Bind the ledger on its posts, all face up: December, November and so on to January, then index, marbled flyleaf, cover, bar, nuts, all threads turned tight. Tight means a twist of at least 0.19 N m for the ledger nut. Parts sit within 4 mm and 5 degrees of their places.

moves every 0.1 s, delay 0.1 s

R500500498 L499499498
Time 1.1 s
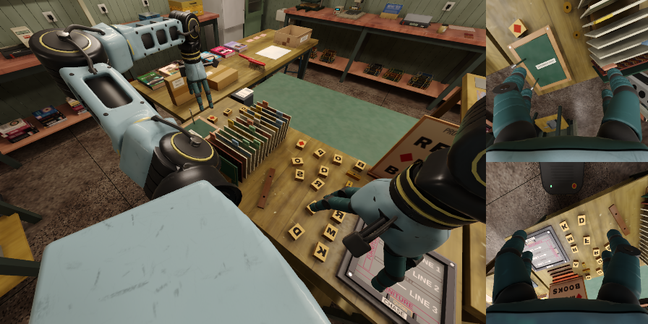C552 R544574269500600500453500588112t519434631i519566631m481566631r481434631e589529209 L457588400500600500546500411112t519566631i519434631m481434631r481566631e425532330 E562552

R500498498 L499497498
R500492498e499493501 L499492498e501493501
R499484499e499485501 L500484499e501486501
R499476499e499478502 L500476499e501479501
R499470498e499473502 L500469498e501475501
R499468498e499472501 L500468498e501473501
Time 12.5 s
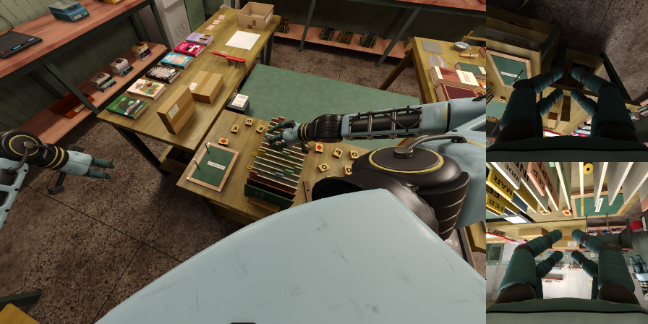C560 R528626352439567542447505415013t519486631i519515631m481515631r481486631e611541293 L382626316512596524401511508011t519513631i519486631m481486631r481514631e386580228 E470560

R561501509508496488500 L550518542503458480500
R561502508507495489500e491469499 L549518540502459479500
R560505508504495491500 L549518537501460477500
R560509509502495493500 L548518535501461476500
R557516511497494499500 L547519533500462474500
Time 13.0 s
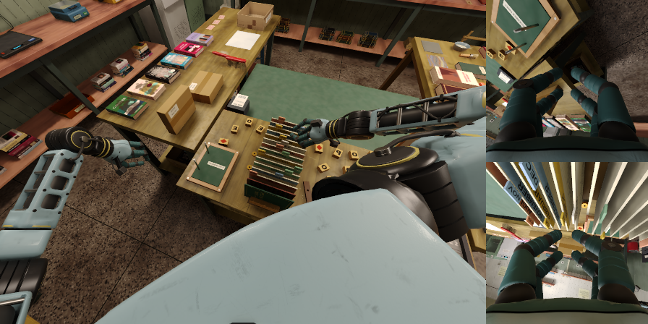C560 R554627356447572546456523413013t519486631i519515631m481515631r481486631e608527290 L403634335521591536420538453011t519513631i519486631m481486631r481514631e396589239 E470560

R553523511493494504500 L547520531499463474500
R542533511487494510500 L547523528498466474500
R531539511484495513500 L544525525498470477500
R516537509486496511500 L535524518499478482500
R505529506491498507500 L524521511499486489500
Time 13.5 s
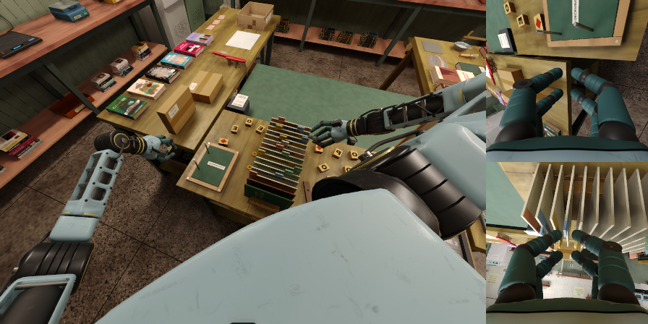C560 R574638361439572532463510408013t519486631i519515631m481515631r481486631e604533302 L423643349531582548471556423011t519513631i519486631m481486631r481514631e409596246 E470560

R498516503 L512514504
hold
R498501498
R499500498
hold
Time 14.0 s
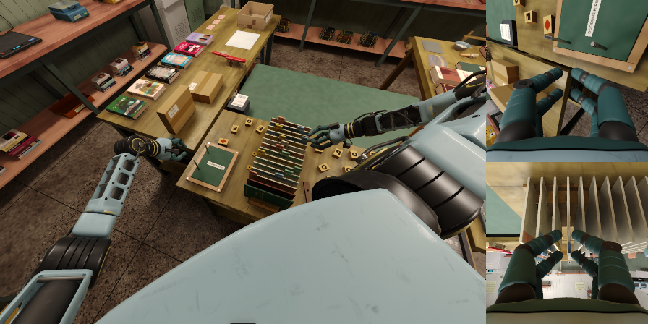C560 R575645363434570525464500407013t519486631i519515631m481515631r481486631e604544305 L429649352533579551486557419011t519513631i519486631m481486631r481514631e414598248 E470560

hold
hold
hold
R499497497 L499498497
hold
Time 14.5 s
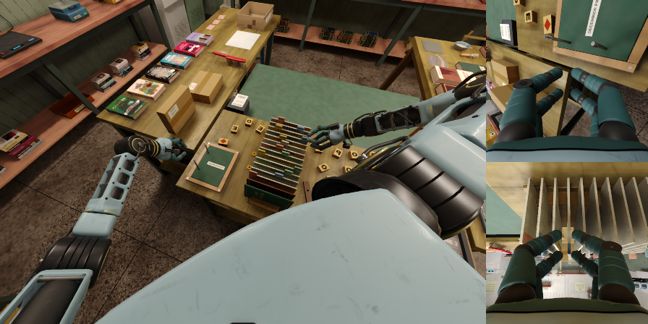C560 R575646363434571525464500407013t519486631i519515631m481515631r481486631e604544305 L429649352533579551486557419011t519513631i519486631m481486631r481514631e414598248 E470560

hold
hold
hold
R495503500
R490508501
R485514502
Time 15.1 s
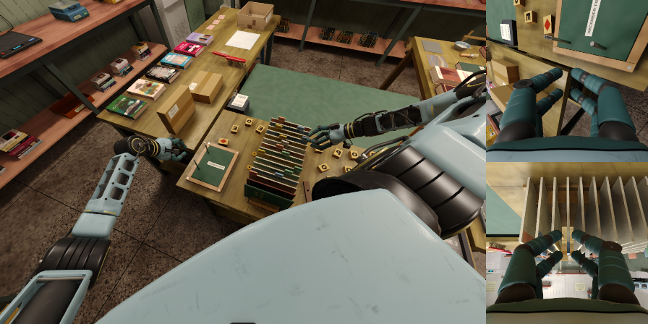C560 R575645363434571525464500407013t519486631i519515631m481515631r481486631e604544305 L429648352533579551486557419011t519513631i519486631m481486631r481514631e414598247 E470560

R482516503
R483516503
R486513503
R491508501
hold
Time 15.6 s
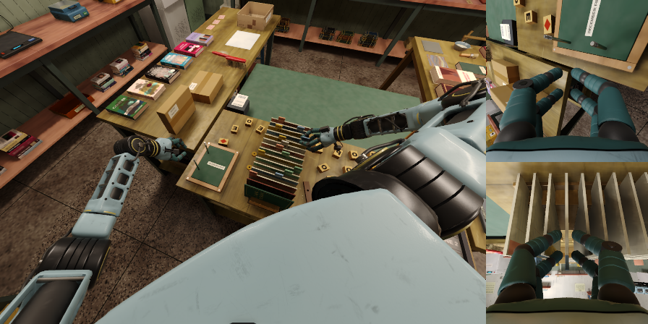C560 R568652365434570525464500407013t519486631i519515631m481515631r481486631e604551305 L429648352533579551486557419011t519513631i519486631m481486631r481514631e414598247 E470560

hold
hold
hold
Rt500504500i500496500m500496500r500504500
hold
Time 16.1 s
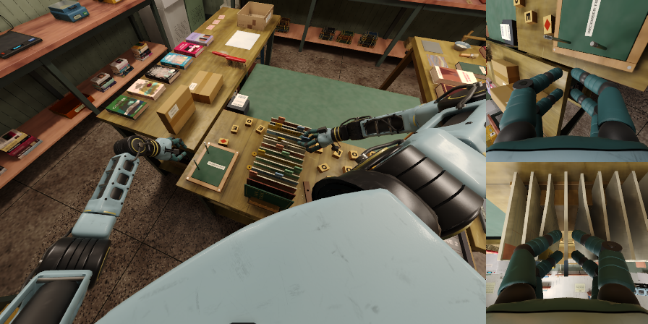C560 R567653365434571525464500407013t519486631i519515631m481515631r481486631e604552306 L429648352533579551486557419011t519513631i519486631m481486631r481514631e414598247 E470560

Rt500504500
Rt500504500i500496500m500496500r500504500
Rt500504500i500496500m500496500r500504500
Rt500504500i500496500m500496500r500504500
Rt500501500i500499500m500499500r500501500
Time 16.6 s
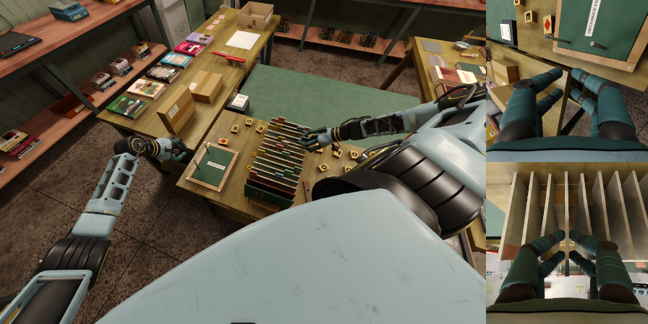C560 R567653365434571525464500407003t519491631i519510631m481510631r481490631e604552306 L429648352533579551486557419011t519513631i519486631m481486631r481514631e414598247 E470560

Rt500511494i500482491m500483491r500517491
Rt500522486i500467477m500468478r500532478
Rt500528480i500459465m500460466r500540466
R498494499i500460466m500461467r500539467
R494486501t500526482r500538468
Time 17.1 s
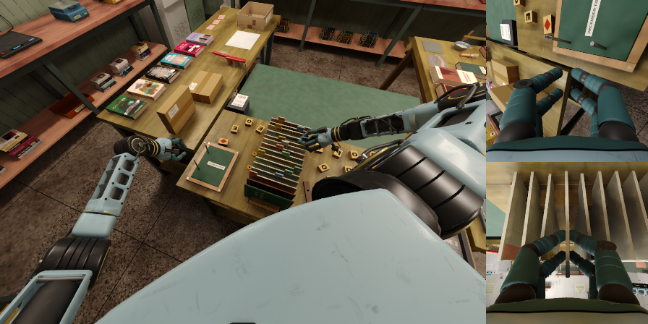C560 R567653365434571525464500407000t519494630i519508630m481507630r481493630e604552306 L429648352533579551486557419011t519513631i519486631m481486631r481514631e414598247 E470560

R488471503
R482454506500500500500
R476440507
R472430509
R470425509
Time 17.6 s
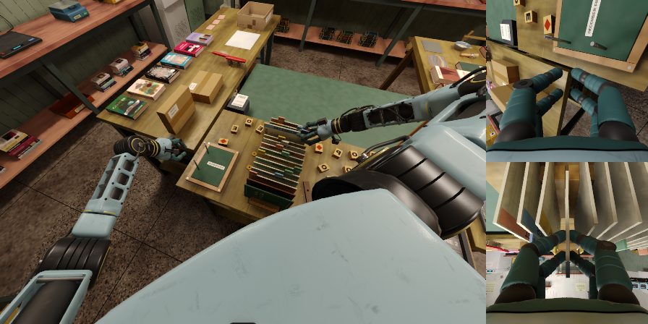C560 R562640367434571526464500407000t519494629i519508630m481507630r481493630e604541305 L429648352533579551486557419011t519513631i519486631m481486631r481514631e414598247 E470560

R469423510
R466426508499500503500
R460433506497500508500
R453450502495501515500
R446471497492503523500
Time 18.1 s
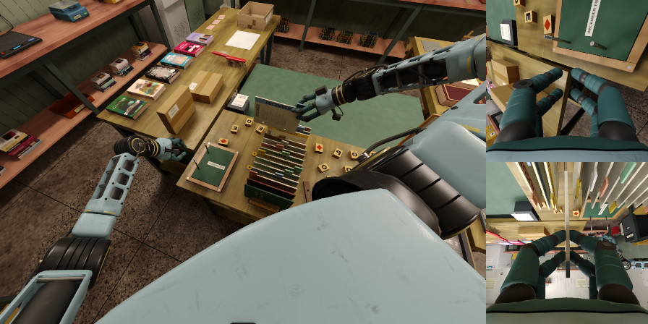C560 R549610371433570525463498407000t519494629i519508630m481507630r481493630e599520302 L429648352533579551486557419011t519513631i519486631m481486631r481514631e414598247 E470560

R443491493490504529500
R442504491489504533500
R442510488489505534500
R442513485488506534500
R442514481488508533500
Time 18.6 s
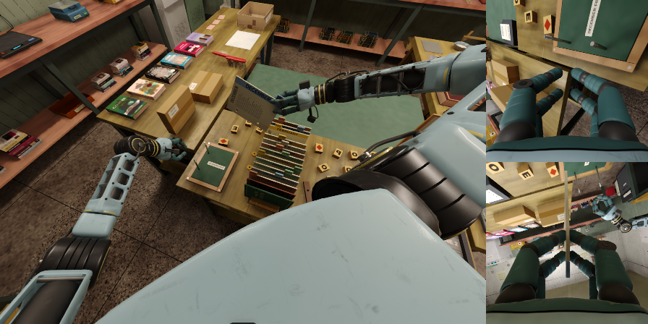C560 R525604370412543521465472411000t519494629i519508630m481507630r481493630e603533304 L430648352533579551486557419011t519513631i519486631m481486631r481514631e414598247 E470560

R443515476487510531500
R444516471486512530500
R446517466485515528500
R448518462484518526500e489568493
R450518458483520524500e486574484
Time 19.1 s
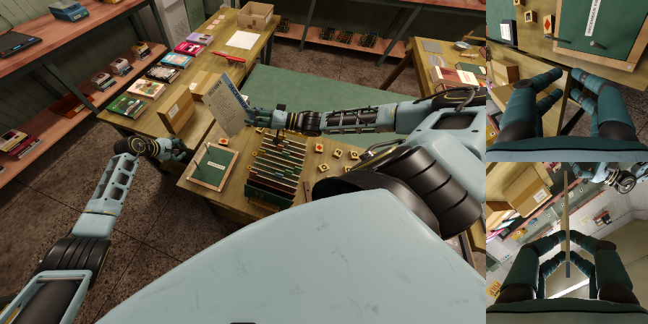C560 R502609361405505530473441424000t519494629i519508630m481507630r481493630e603559307 L429648352533579551486557419011t519513631i519486631m481486631r481514631e414598247 E470560

R453517455482522521500
R455517452482523520500
R457517451481523519500
R459518452481522519500
R461521455482522520500
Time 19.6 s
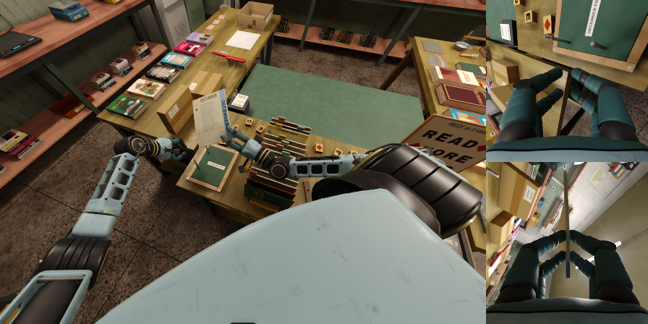C560 R482615344420487559476417450000t519494629i519508630m481507630r481493630e594591296 L430648352533579551486557419011t519513631i519486631m481486631r481514631e414598247 E470560

R464525458483521521500t500525483i500460465
R470532465485519524500
R478542474488517526500e439531470
R485552484492513526500e440522484
R488561492495510523500e439516493
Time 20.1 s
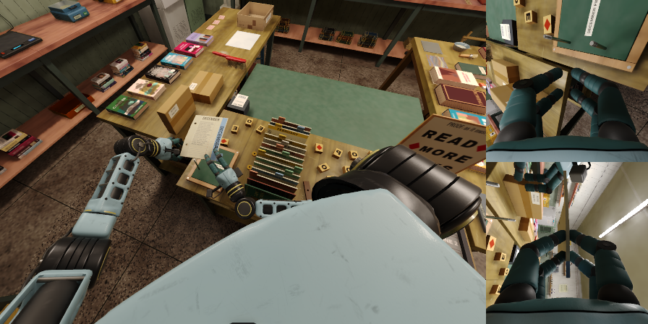C560 R470627329447482583495403476000t519494629i519508630m481507630r481493630e571614276 L430648352533579551486558419011t519513631i519486631m481486631r481514631e415598248 E470560

R491557497495506515500e449510496
R496545499493503504500
R501531499490502496500
R504523498488501492500 L501499498
R505518498487501491500
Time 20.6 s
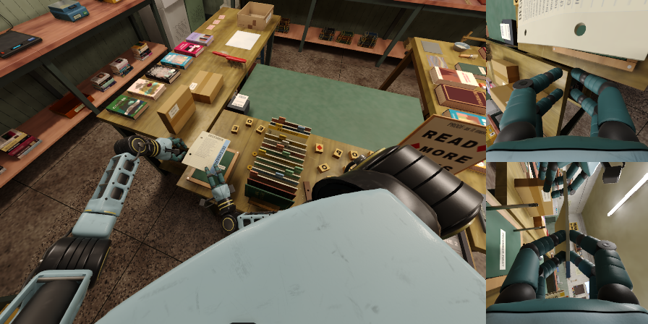C560 R467648327459481589512402484000t519494629i519508630m481507630r481493630e554618272 L430648352533579551486558419011t519513631i519486631m481486631r481514631e415598248 E470560

R505516498488501491500
R504512499491501493500
hold
R501503499497500498500
hold
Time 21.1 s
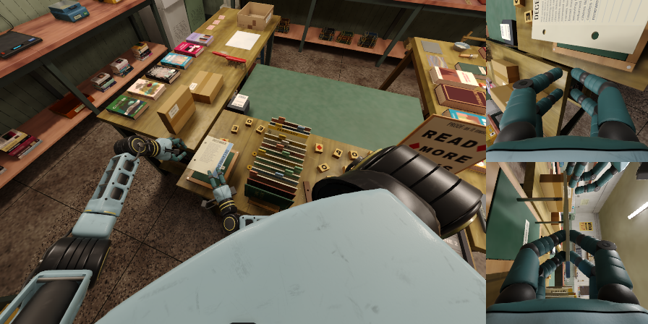C560 R468655327459499591501400499000t519494629i519508630m481507630r481493630e556618269 L430648352533579551486558419011t519513631i519486631m481486631r481514631e415598248 E470560

R501500499
hold
hold
hold
hold
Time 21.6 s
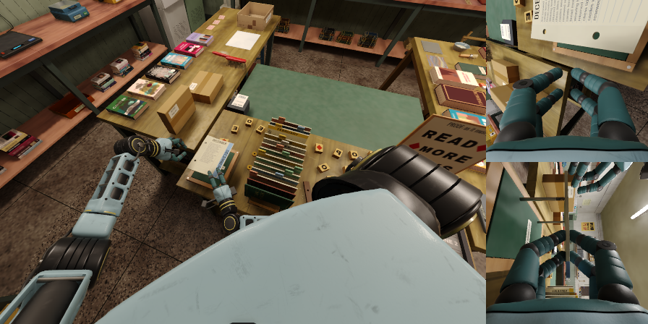C560 R468655327459500591500400500000t519494629i519508630m481507630r481493630e557618269 L430648352533579551486558419011t519513631i519486631m481486631r481514631e415598248 E470560

hold
R501500500
hold
hold
R501499499
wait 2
R498500501500501500500
R496501503
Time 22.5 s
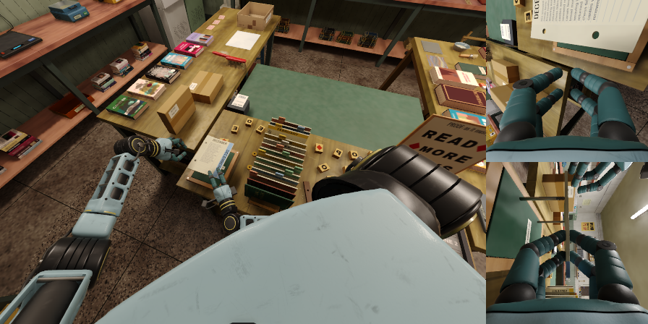C560 R468655327459500591500400500000t519494629i519508630m481507630r481493630e557618269 L430648352533579551486558419011t519513631i519486631m481486631r481514631e415598248 E470560

R495501504499501499500t500525484
R495502503499501499500
R496501500
R497501498
R499501498499500500500
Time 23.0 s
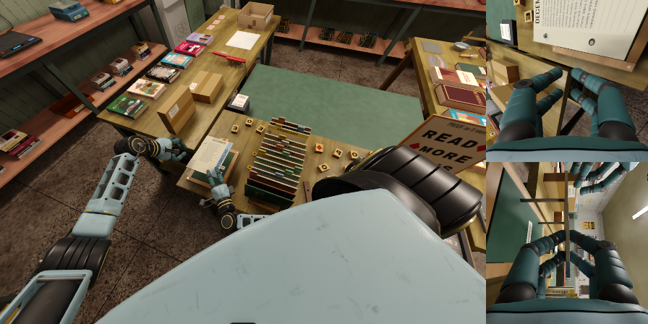C560 R466656329461502592499400501000t519494630i519508630m481507630r481493630e554618269 L430648352533579551486558419011t519513631i519486631m481486631r481514631e415598248 E470560

R500501498
R501504499497500499500
R501506499496500499500
hold
hold
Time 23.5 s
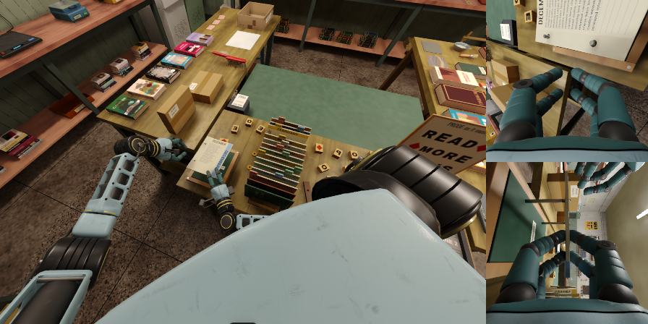C560 R466658329461505592498400505000t519494630i519508630m481507630r481493630e554618269 L430648352533579551486558419011t519513631i519486631m481486631r481514631e415598248 E470560

hold
hold
R501502499499500499500t500513494i500476486m500477487r500522487
R501504499497500498500t500499500i500499500m500501500r500501500
R500507499495500497500t500498500i500502500m500502500r500498500
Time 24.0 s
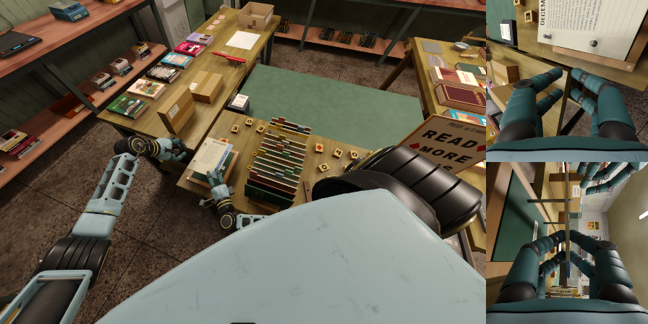C560 R466659329461506592498400506000t519493630i519508630m481507630r481493630e554618268 L430648352533579551486558419011t519513631i519486631m481486631r481514631e415598248 E470560

R500509499492500496500t500496500i500504500m500504500r500496500
R500513499489500495500
R501516499485500494500e502499496
R501520500482500493500e501500495
R501522499480500492500
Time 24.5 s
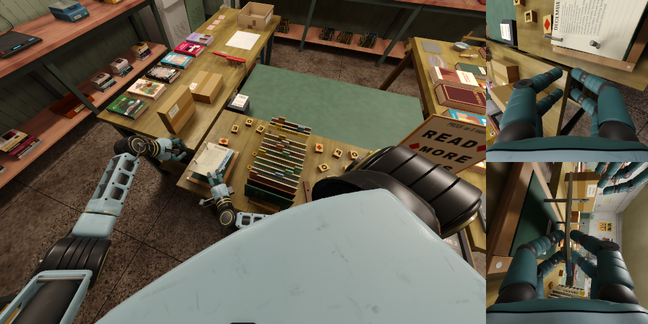C560 R466664329462522590491403521007t519489630i519512631m481512630r481489630e554618266 L430648352533579551486558419011t519513631i519486631m481486631r481514631e415598248 E470560

R501522497481500492500
R502518493483499493500
R505512486
R509504479
R511490477499499500500
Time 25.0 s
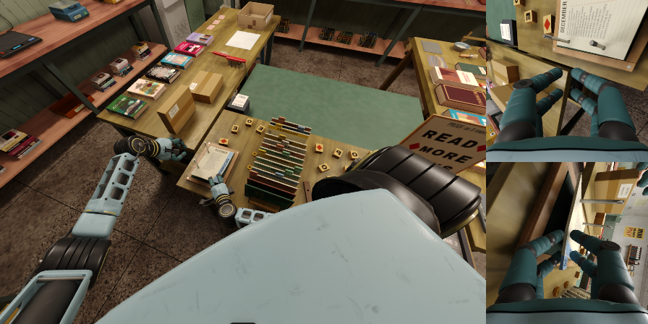C560 R467672326465546582482411542007t519489630i519512631m481512630r481488630e554618263 L430648352533579551486558419011t519513631i519486631m481486631r481514631e415598248 E470560

R510476480503497502500
R507458491508493504500
R505445502514489507500
R506434513519484508500
R509429520522480508500i500501500
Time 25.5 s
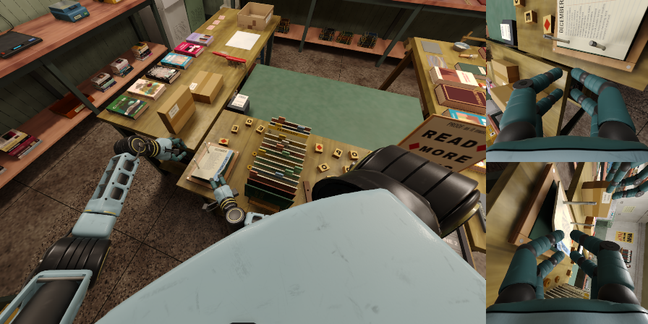C560 R470658322456537582483407533007t519489630i519512631m481512630r481488630e564616260 L430648352533579551486558419011t519513631i519486631m481486631r481514631e415598248 E470560

R514430525524477507500t500498500m500501500r500498500
R519434529524476505500i500502501m500502501r500498501
R524443533523475502500t500497501r500498501e553461559
R529452537522474499500
R535463541521473495500i500501500m500501500r500499500
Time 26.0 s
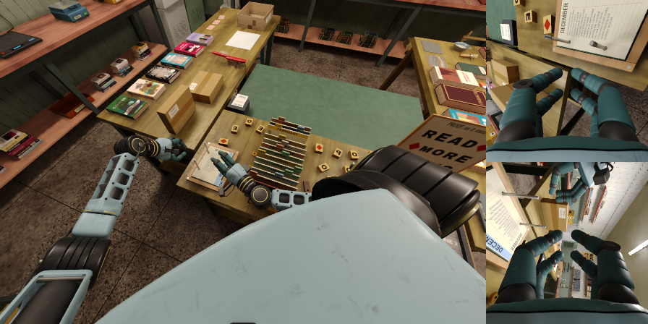C560 R476631332429509569485401497011t519486631i519514631m481513631r481486631e585607276 L430648352533579551486558419011t519513631i519486631m481486631r481514631e414598248 E470560

R541472544521473492500
R549479543520474488500
R556483541519476486500
R564485537518478483500
R569486533517479482500
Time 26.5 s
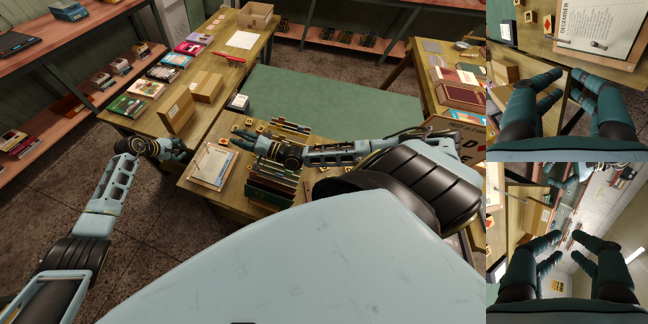C560 R495621349408505540479410463013t519486631i519514631m481514631r481486631e601576301 L430648352533579551486557419011t519513631i519486631m481486631r481514631e414598247 E470560

R574487527515481481500
R577489522514483480500
R578490517513485480500
R579491513512487479500
R578492509512489480500
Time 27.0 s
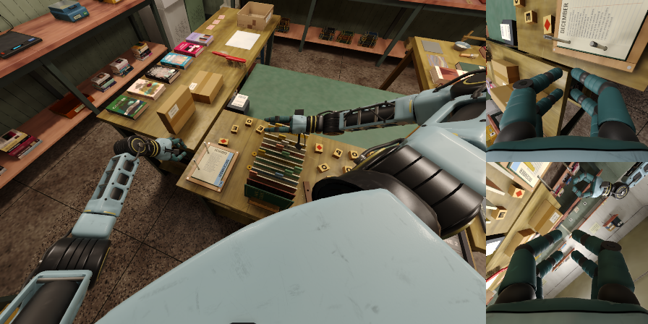C560 R526617360405526519468428438013t519486631i519515631m481514631r481486631e603546307 L429648352533579551486557419011t519513631i519486631m481486631r481514631e414598247 E470560

R579494507512490480500
R579497506513491480500
R579501507513491479500
R577509509515491478500
R573518512517490477500
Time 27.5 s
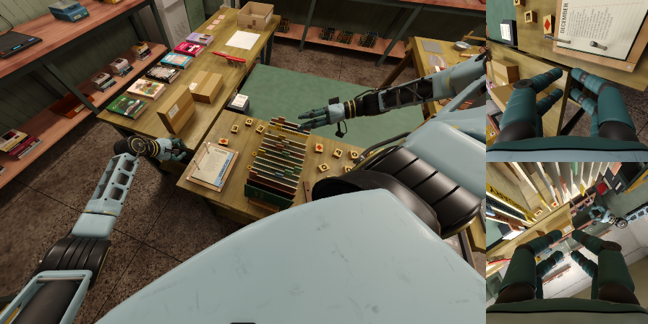C560 R559616364415551513460452422013t519486631i519515631m481514631r481486631e601531306 L429648352533579551486558419011t519513631i519486631m481486631r481514631e414598247 E470560

R561534515521490478500
R547548517523491480500
R528558518522493483500
R513560517519494486500
R500549514514496491500
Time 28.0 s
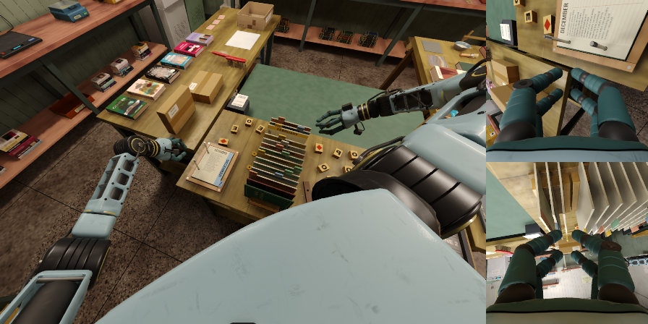C560 R581633371430569520462488408013t519486631i519515631m481514631r481486631e603540306 L429648352533579551486557419011t519513631i519486631m481486631r481514631e414598247 E470560

R493536509509498495500
R492520504
hold
hold
hold
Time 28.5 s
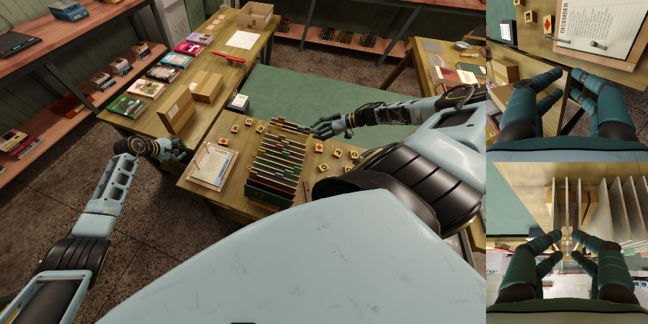C560 R580645375434571525464499407013t519486631i519515631m481514631r481486631e604554306 L429648352533579551486557419011t519513631i519486631m481486631r481514631e414598247 E470560

R499500498
hold
hold
R495503500
R490508501
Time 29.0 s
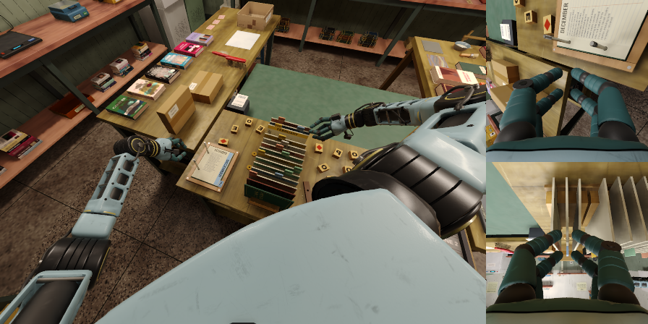C560 R580645375434571525464499407013t519486631i519515631m481514631r481486631e604554306 L429648352533579551486557419011t519513631i519486631m481486631r481514631e414598247 E470560

R485513503
R482516505501501499500
R483516505
R486514503
R491508501
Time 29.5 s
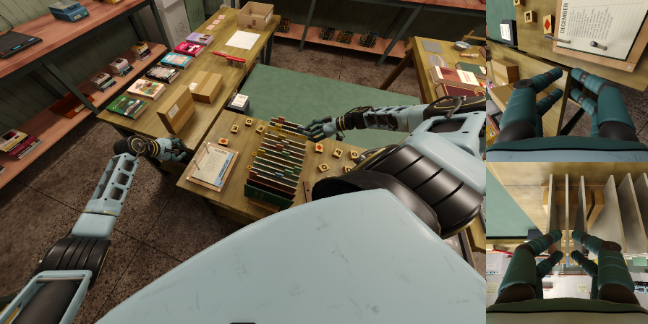C560 R574651377434571526464500407013t519486631i519515631m481514631r481486631e603560306 L429648352533579551486557419011t519513631i519486631m481486631r481514631e414598247 E470560

hold
hold
hold
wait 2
R499498498
R498498497
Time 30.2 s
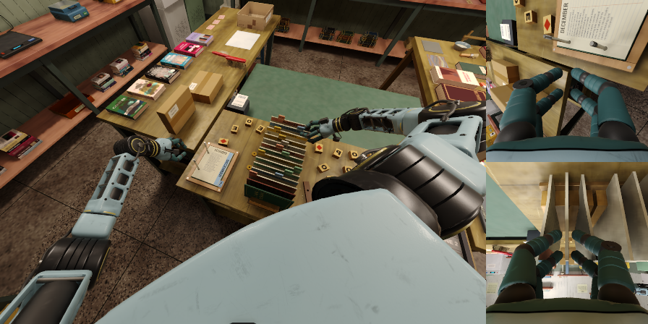C560 R572653378434571526463500407013t519486631i519515631m481514631r481486631e602563306 L429648352533579551486557419011t519513631i519486631m481486631r481514631e414598247 E470560

hold
hold
hold
hold
Rt500505500i500495500m500495500r500504500
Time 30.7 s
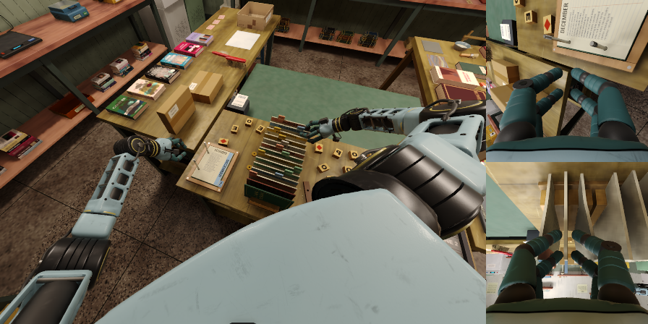C560 R572653377434571526463500407013t519486631i519515631m481514631r481486631e603562306 L429648352533579551486557419011t519513631i519486631m481486631r481514631e414598247 E470560

hold
Rt500505500i500495500r500504500
Rt500505500i500495500m500495500r500505500
Rt500505500i500495500m500495500
Rt500500499i500499500m500498500r500502500
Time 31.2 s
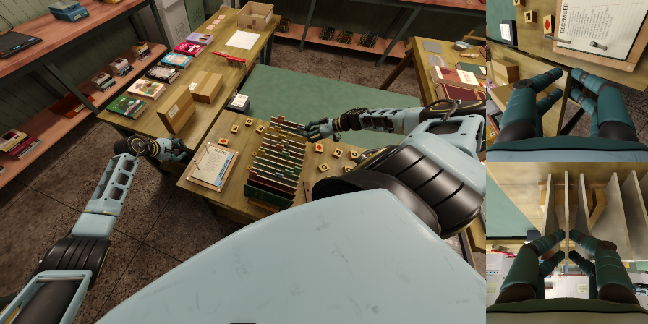C560 R572653377434571526463500407002t519491632i519510632m481509631r481490631e603562306 L429648352533579551486557419011t519513631i519486631m481486631r481514631e414598247 E470560

Rt500511494i500482490m500483491r500517491
Rt500522486i500466477m500468478r500532478
Rt500530479i500458464m500460465r500541465
Rt500528481i500460466r500539467
R498494499
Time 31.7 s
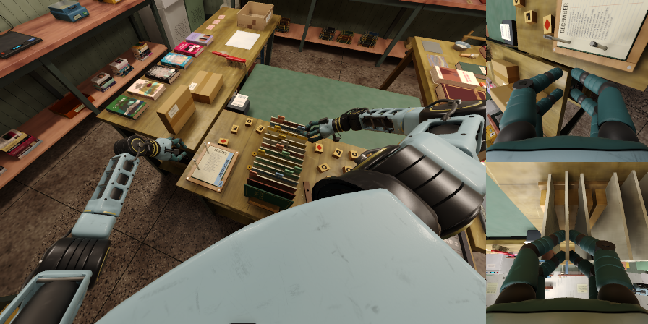C560 R572653377434571526463500407000t519494630i519507631m481506630r481493630e603562306 L429648352533579551486557419011t519513631i519486631m481486631r481514631e414598247 E470560

R495485500m500461467
R490470502
R484454504
R478439506
R474428508
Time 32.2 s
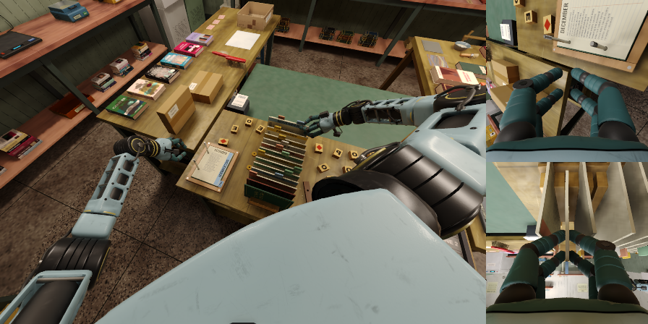C560 R568643379435571526463501407000t519494630i519507631m481506630r481493630e603555306 L429648352533579551486557419011t519513631i519486631m481486631r481514631e414598247 E470560

R472423508
R472421508
R468425506499500504500
R461434503498500509500
R453451498495501517500
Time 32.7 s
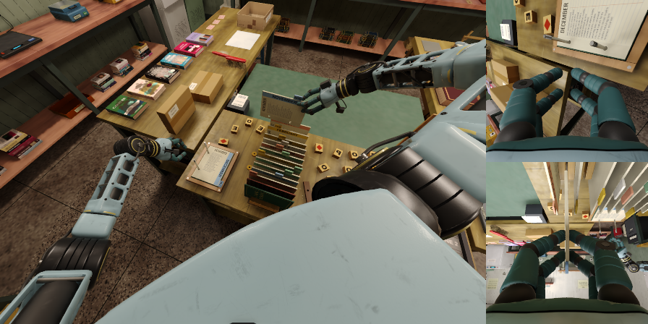C560 R557612383434570526463500407000t519494630i519507631m481506630r481493630e601531305 L429648352533579551486557419011t519513631i519486631m481486631r481514631e414598247 E470560

R446473492493502525500
R442492488492503530500
R441504485491504533500
R441510482491505534500
R440513479490506534500
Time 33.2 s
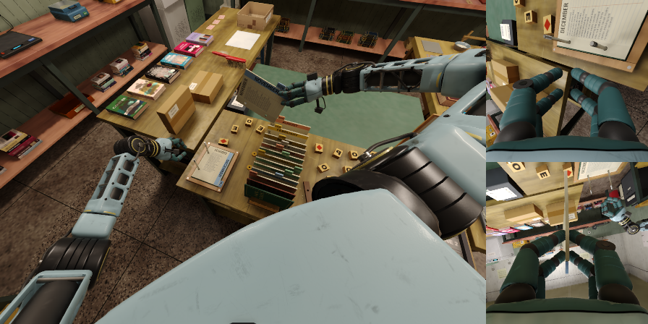C560 R534603380414545523463476410000t519494630i519507631m481506630r481493630e603536305 L429648352533579551486557419011t519513631i519486631m481486631r481514631e414598247 E470560

R439515474489508533500
R439516469488510532500
R440516464487513530500
R442517460486515528500
R444517455484518526500
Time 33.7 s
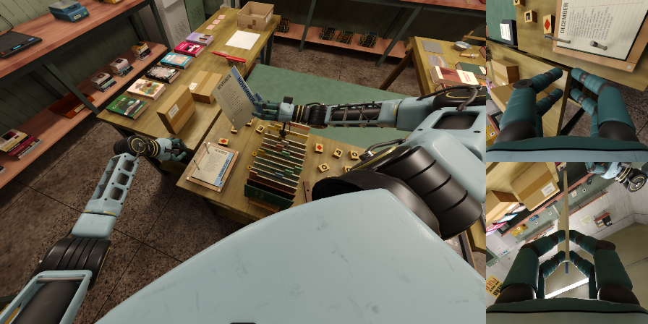C560 R508608369405506531470447421000t519494630i519507631m481506630r481493630e603556307 L429648352533579551486557419011t519513631i519486631m481486631r481514631e414598247 E470560

R445517451483519524500e488568483
R447517448481521522500
R449517447480521520500
R451517446480522519500
R452518446480521519500
